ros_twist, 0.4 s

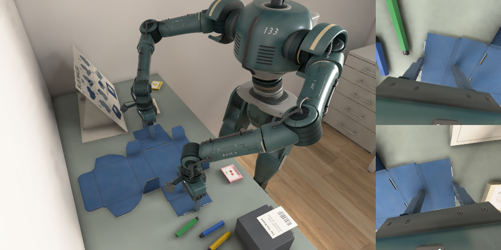R 449 -239 14, 0 4 -100, -21 -98 -4, 71. L 534 149 14, -1 -4 -100, -21 -98 4, 72. Base. Camera 886 565 770, -49 -60 -63, -77 64 0

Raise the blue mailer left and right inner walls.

right_twist: {linear: {x: 0.000, y: 0.001, z: 0.039}, angular: {x: 0.18, y: -0.04, z: 0.01}}
right_gripper: {position: 0.070}
left_twist: {linear: {x: -0.001, y: -0.001, z: 0.038}, angular: {x: -0.17, y: 0.03, z: 0.00}}
left_gripper: {position: 0.070}
cmd_vel: {linear: {x: 0.000, y: 0.000}, angular: {z: 0.000}}
